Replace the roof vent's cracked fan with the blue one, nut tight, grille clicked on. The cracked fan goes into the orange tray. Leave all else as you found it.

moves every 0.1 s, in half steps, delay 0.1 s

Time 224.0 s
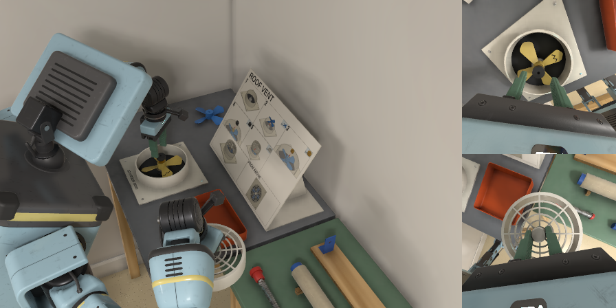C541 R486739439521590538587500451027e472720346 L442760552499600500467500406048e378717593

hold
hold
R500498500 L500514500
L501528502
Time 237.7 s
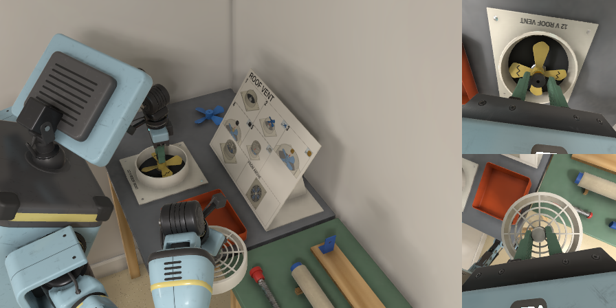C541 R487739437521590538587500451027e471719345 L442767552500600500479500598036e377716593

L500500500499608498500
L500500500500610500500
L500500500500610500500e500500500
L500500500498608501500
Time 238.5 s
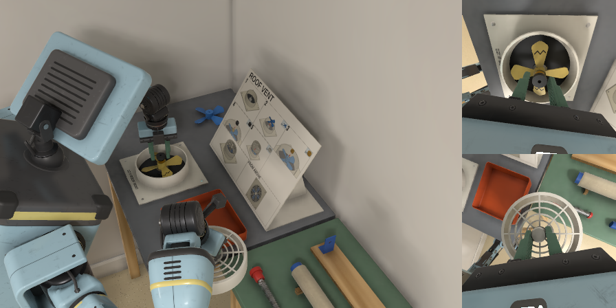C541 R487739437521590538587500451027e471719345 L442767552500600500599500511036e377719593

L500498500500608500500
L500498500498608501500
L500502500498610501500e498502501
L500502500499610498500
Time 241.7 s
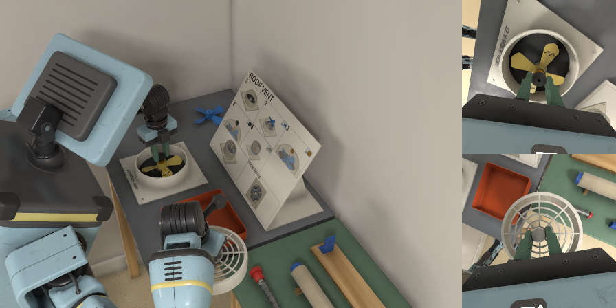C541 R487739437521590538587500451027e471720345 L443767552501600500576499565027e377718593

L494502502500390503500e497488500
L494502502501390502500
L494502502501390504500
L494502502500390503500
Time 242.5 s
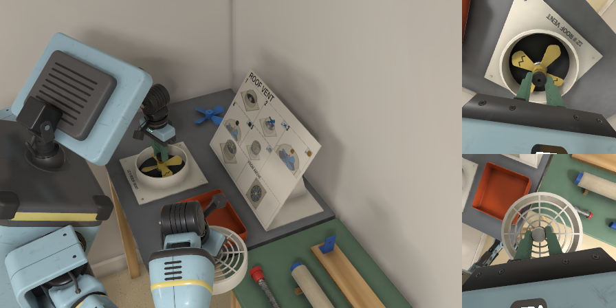C541 R487740437521590538587500451027e471719345 L443767552501600500421501562027e377715593

L494502499500392503500e502490499
L496502498500390503500
L496502498500390503500
L497502500500400503500
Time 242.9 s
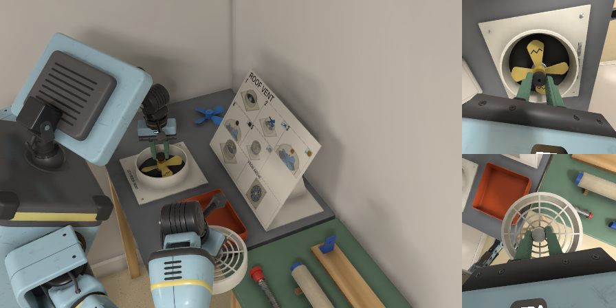C541 R487739437521590538587500451027e471719345 L443767552501600500400501493027e377713593

L497502500500438503500
L497502500500478503500
hold
hold
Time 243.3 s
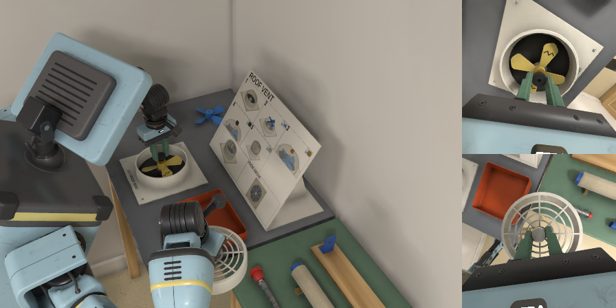C541 R487739437521590538587500451027e471719345 L442767552501600500421501438027e377713593

L497502500500500503510
hold
hold
hold
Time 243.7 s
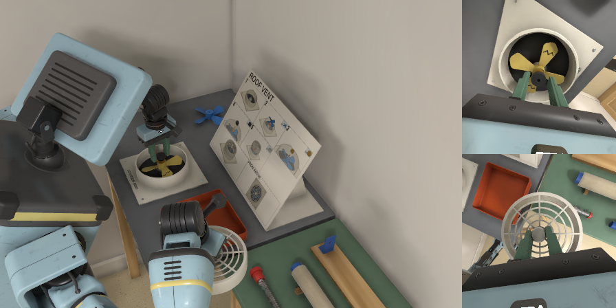C541 R487739437521590538587500451027e471719345 L442767552500600500422500438037e377713593

L502500499500526500500
L502500499500570500500e499496498
L500500500498598501500
L500498500497608500500
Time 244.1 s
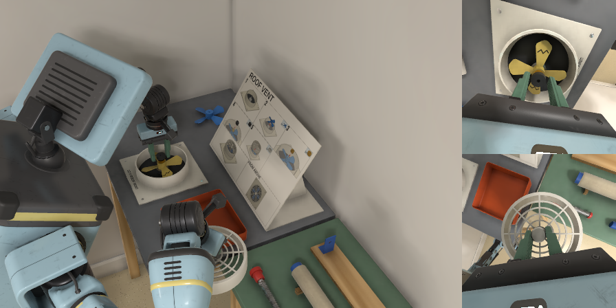C541 R487739437521590538587500451027e471719345 L442767552500600500405500469037e377713593

L500500500499610498500
L498500501499610498500e500504500
L500500500500610500500
L500500500500610500500
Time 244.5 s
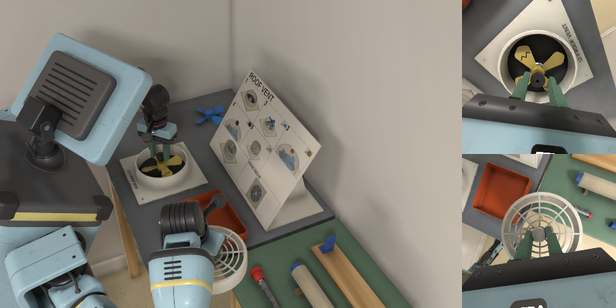C541 R487739437521590538587500451027e471719345 L442767552500600500413500550037e377715593

L500500500499608498500
L500500500499608498500e500502500
L500500500500610500500
L500500500500610500500
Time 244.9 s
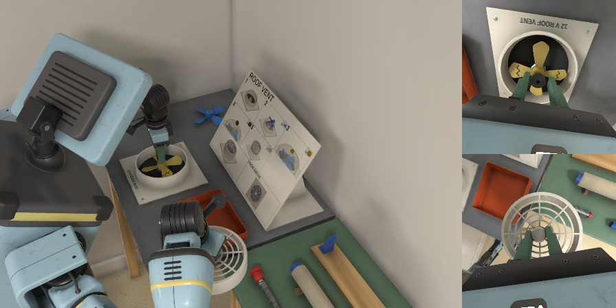C541 R486739437521590538587500451027e471719345 L442767552500600500479500598037e377716593

L500500500497608500500
L500500500497610500500e502500499
R500500500 L500500500500610500500
L500500500500608500500
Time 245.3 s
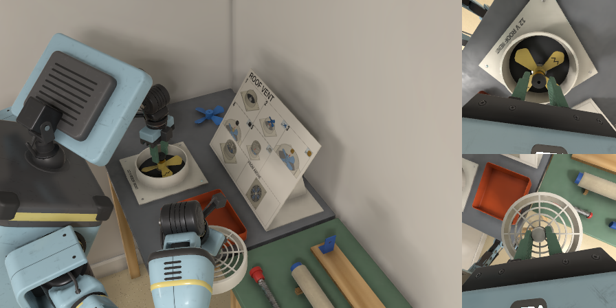C541 R487739437521590538587500451027e471719345 L442767552500600500558500581037e377717593

L500502500500610500500
L500500500499610498500e502502499
L500500500497610500500
L500500500498608501500
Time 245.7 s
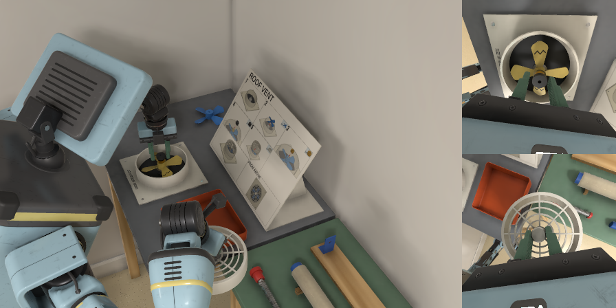C541 R487739437521590538587500451027e471719345 L442767552500600500598500521037e378718593

L500500500500608500500
L500500500499610498500e502500499
L498500501500610500500
L500498500500608500500
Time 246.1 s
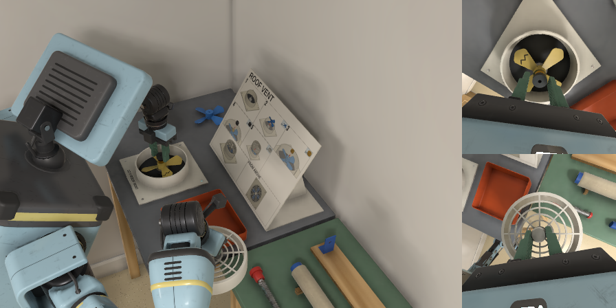C541 R487740437521590538587500451027e471719345 L442767552500600500574500433037e378719593

L500500500498608501500
L500500500498610501500e500498500
L500500500499610498500
L500500500499610498500
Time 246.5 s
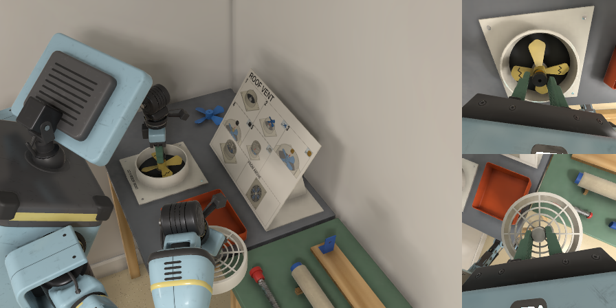C541 R487739437521590538587500451027e471719345 L442767552500600500500500400037e378720593

L500502500500584500500
L500500500500538500500
L500500500500510500500
hold
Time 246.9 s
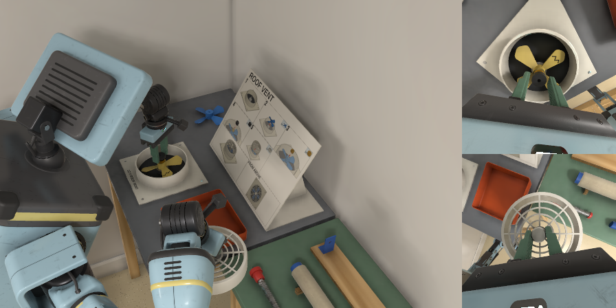C541 R487739437521590538587500451027e471719345 L442767552500600500454500411037e378721593

L500500500500498500478
hold
hold
hold
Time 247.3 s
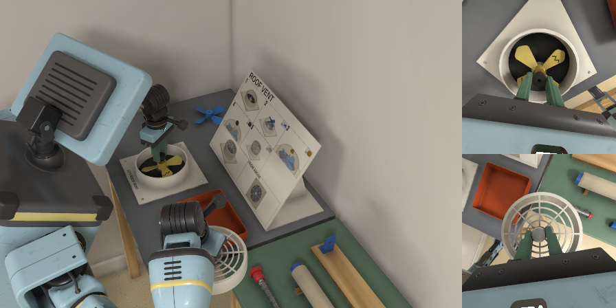C541 R487739437521590538587500451027e471719345 L442767552500600500454500411027e378721593

L500500500500476500500
L500500500500432500500e502494499
L500500500501400502500
L500500500501390502500
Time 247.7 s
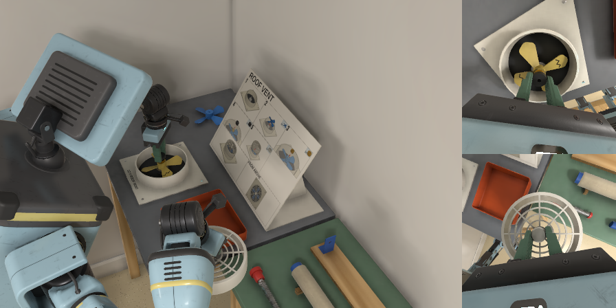C541 R486739437521590538587500451027e471719345 L442767552500600500486500401027e378721593

L501500502503390500500e502492499
L501500502503392500500
L500500503503392500500
L500500503503390500500
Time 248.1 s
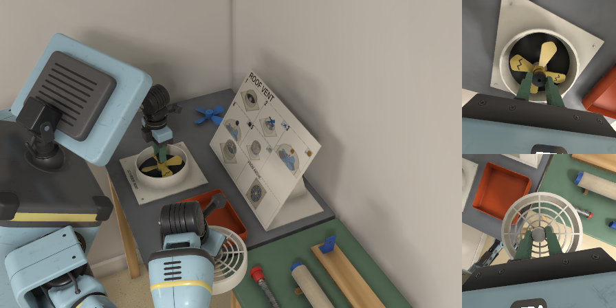C541 R486739437521590538587500451027e471719345 L442767552500600499556500417027e378720593

L498500504501390502500e497490500
L499500506502390503500
L498500504502390503500
L496500505502390503500
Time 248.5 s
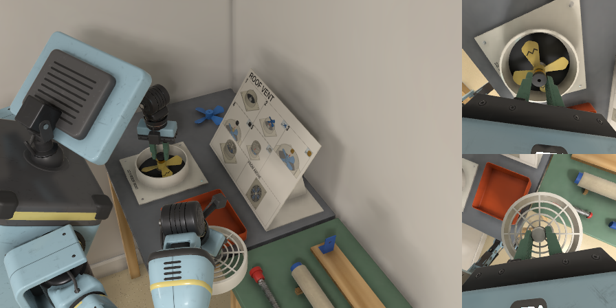C541 R487739437521590538587500451027e471719345 L443767551501600499599499486027e378719593

L496500505502390503500e500490500
L496500505502390503500
L494500505502392503500
L494500505501390504500
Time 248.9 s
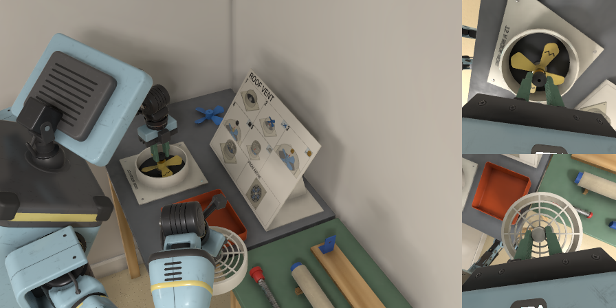C541 R487739437521590538587500451027e471719345 L443767551501600500569499572027e377718593

L494500505501390504500e502492499
L492500503501390504500e497486500
L492500503500390503500
L493500501500390503500
